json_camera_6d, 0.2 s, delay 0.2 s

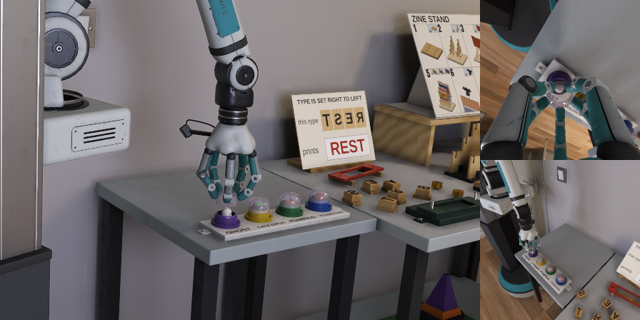R -27 67 1656, -8 96 26, 93 -2 36, 39, tips 0 -25 146, 25 -7 146, 16 22 146, -17 24 145, -26 -9 146. Base. Camera 1427, 8 -96 -26
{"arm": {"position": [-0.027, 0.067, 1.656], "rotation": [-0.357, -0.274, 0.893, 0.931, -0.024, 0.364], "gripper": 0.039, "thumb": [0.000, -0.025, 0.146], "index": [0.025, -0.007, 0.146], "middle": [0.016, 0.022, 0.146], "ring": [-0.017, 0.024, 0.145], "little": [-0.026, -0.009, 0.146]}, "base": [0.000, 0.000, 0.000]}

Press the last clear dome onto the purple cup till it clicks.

{"arm": {"position": [-0.027, 0.067, 1.655], "rotation": [-0.358, -0.268, 0.894, 0.931, -0.024, 0.365], "gripper": 0.024, "thumb": [0.000, -0.012, 0.139], "index": [0.005, -0.002, 0.135], "middle": [0.005, 0.006, 0.136], "ring": [-0.005, 0.007, 0.136], "little": [-0.006, -0.002, 0.136]}, "base": [0.000, 0.000, 0.000]}
